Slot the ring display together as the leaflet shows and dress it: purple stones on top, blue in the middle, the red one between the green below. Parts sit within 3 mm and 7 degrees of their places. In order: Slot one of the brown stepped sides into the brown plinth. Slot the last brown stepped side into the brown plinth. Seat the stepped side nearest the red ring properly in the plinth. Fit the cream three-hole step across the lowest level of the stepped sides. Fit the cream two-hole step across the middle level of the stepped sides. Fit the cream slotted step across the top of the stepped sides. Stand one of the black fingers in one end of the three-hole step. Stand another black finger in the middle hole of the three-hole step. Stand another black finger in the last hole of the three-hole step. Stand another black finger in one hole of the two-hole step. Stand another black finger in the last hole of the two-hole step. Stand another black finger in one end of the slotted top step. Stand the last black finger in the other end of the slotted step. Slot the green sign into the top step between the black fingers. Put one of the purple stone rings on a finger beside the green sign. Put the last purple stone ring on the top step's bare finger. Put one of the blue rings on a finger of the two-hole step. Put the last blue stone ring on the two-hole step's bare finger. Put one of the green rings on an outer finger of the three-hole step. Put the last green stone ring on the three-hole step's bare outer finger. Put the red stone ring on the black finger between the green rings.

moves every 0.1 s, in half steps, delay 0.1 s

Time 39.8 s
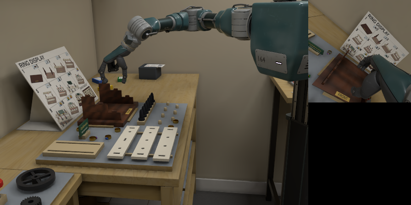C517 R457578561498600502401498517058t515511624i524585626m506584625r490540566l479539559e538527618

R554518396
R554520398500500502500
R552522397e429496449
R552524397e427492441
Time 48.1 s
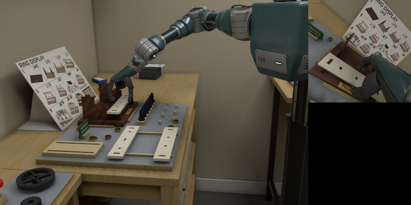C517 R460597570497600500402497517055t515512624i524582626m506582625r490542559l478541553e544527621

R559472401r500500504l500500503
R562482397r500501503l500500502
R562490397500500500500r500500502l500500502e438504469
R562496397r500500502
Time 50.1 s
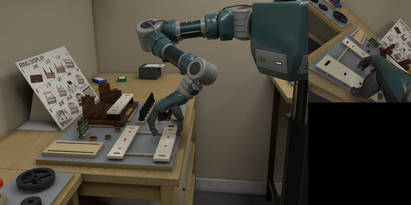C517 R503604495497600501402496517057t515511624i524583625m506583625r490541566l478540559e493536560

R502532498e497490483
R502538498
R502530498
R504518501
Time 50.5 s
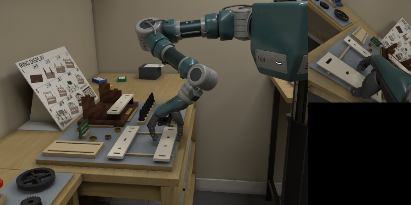C517 R503609495496600501401496517057t515511624i524583625m506583625r490541566l478540559e493535557

R504508501
hold
hold
hold
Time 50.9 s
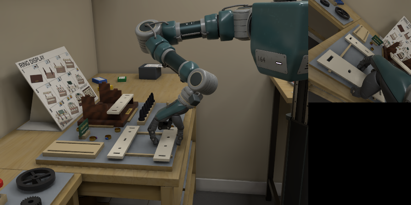C517 R503612495496600501401496517057t515511624i524583625m507583625r490541566l478540559e493537557

R502498498t500505500i500495500m500495500
hold
Rt500505500i500495500m500495500
Rt500504500i500495500m500495500
Rt500504500i500495500m500495500
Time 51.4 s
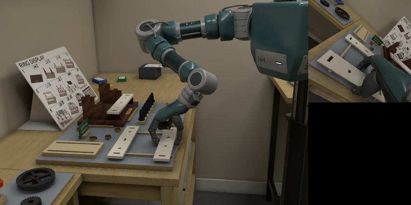C517 R503612495496600501401496517047t515516624i524578626m506577625r490541566l478540559e493537557

Rt500499500i500495500m500498500
Rt500505499i499498499m500498499
Rt501514498i499495499m500495498r500500498l501500498
Rt501523496i499492499m500492498r500500497
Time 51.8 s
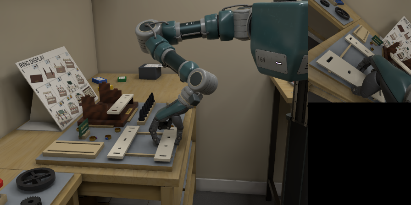C517 R503612495496600501401496517044t515516624i524575625m506575625r490541566l478540559e493537557

Rt501522496i499490499m499491498r500500497l501500497
R499484504t501522495i499488498m499489497r500500497
R494456509m499488497r500500497l500500498
R481434527m500488497r500500497l500500498
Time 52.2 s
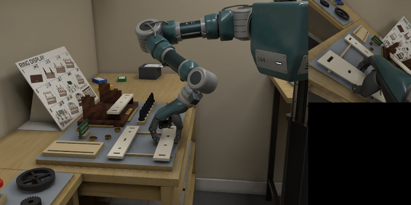C517 R502610495496600501401496517042t515518624i524575626m506575625r490540562l479540556e493536557

R465432551r500500497l500500498
R451442573
R444452582r500501497l500501498
R441462583
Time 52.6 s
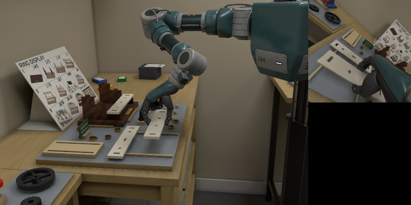C517 R494598507496600501401496517041t515518624i524575626m506575625r490540559l479540554e497526573

R439468583
R439472585r499501499l500501499
R438476589
R438480589
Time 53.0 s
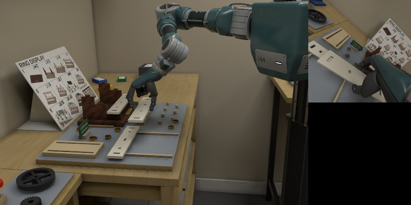C517 R482591524496600501401496516041t515518624i524575626m506575625r490542557l478541552e511522597

R436482589r500502499
R436484589
R436486589
R438490589500502500500
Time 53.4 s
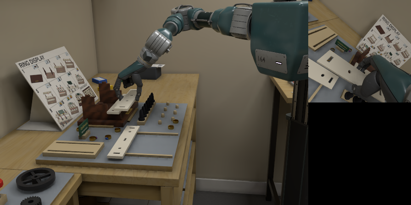C517 R469588543497600501401496516041t515518624i524575626m506575625r490543556l478542551e527525612

R436492589
R436496589
R439500587
R446506578
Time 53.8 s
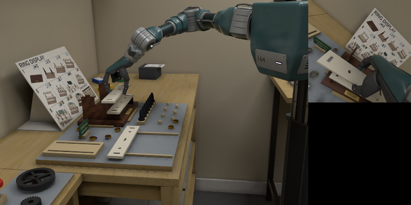C517 R456587561497600501402497517041t515518624i524575626m506575625r490543556l478542551e537527618

R457514564
R473514540
R489506518
hold
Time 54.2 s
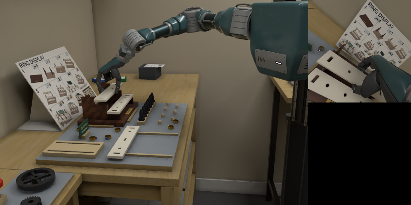C517 R448590573497600500402497517041t515518624i524575626m506575625r490543556l478542551e539528619

hold
hold
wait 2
R502500498
R500502498
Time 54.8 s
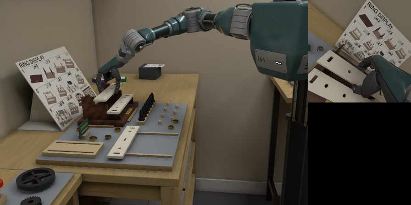C517 R448590573497600501402497517041t515518624i524575626m506575625r490543556l478542551e539528619

R498504498
R498504498500498500500
R500506498
R502508500
